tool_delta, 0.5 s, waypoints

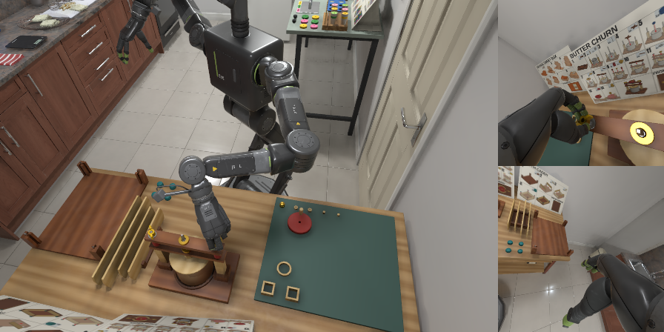R -472 605 1161, 0 100 0, -74 0 -67, 96, tips 15 -12 123, 21 106 124, 4 106 125, -13 107 122, -28 104 102. L -130 784 423, 6 100 1, -40 2 92, 11, tips 16 -33 124, 24 -58 125, 7 -60 125, -10 -43 56, -22 -42 51. Base. Camera 1042, -3 74 67, 100 4 0

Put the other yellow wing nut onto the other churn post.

R500500500500500500500 L501500512500500500489t501484495i499506498m499507497r500500500l500500500 B500500500
